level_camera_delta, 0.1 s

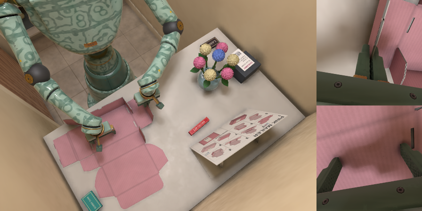R -278 1133 267, 0 100 0, -90 0 -44, 100. L -72 1078 414, -11 99 -5, -87 -12 -47, 2. Base. Camera 1148, -1 94 35, 100 1 0

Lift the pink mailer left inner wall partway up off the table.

R499509500500500500501 L494494495503500494498 B500500500
